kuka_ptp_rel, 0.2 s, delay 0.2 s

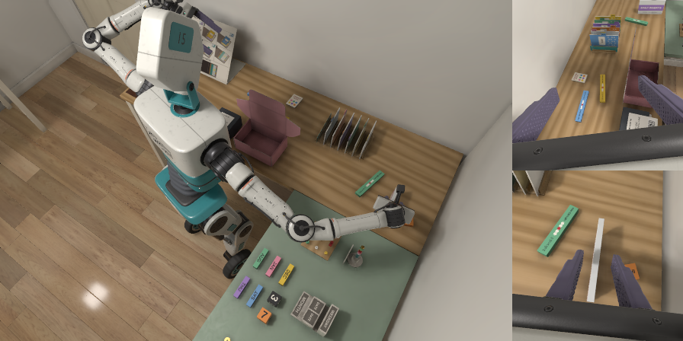R joints 14 74 -2 56 -77 67 -57, 491 -661 143, 60 21 -77, 32 -95 0, 45. L joints 33 108 -4 117 -37 64 -31, 390 266 445, 44 -63 -64, -82 -57 0, 128. Torso joints 375. Base. Camera -237 -792 1382, 30 42 -86, 74 -66 -6

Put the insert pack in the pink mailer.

R: PTP_REL {A1 1.73, A2 -2.55, A3 -1.74, A4 -1.28, A5 -1.47, A6 -2.11, A7 -0.91}
L: PTP_REL {A1 0.13, A2 0.00, A3 -0.10, A4 0.03, A5 0.00, A6 0.02, A7 0.01}
